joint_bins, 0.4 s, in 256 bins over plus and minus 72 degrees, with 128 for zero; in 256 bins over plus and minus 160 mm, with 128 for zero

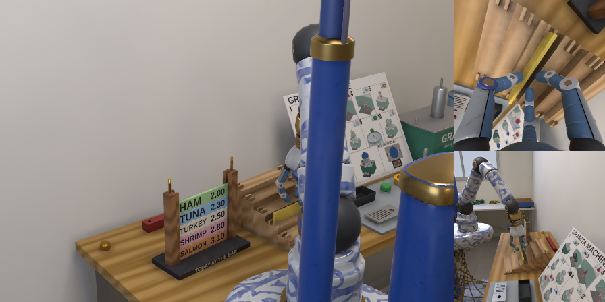R joints 32 32 -11 104 21 39 -63, 450 -293 98, 16 2 -99, 98 11 16, 26, tips 0 -21 146, 18 11 147, -18 11 146. Torso joints 528. Base. Camera -671 797 865, 73 -56 -38, -61 -79 1

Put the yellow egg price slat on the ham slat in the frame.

129 131 130 129 129 124 126 18 128 134 128 123 126 128 133 125 128 128 128 128 128
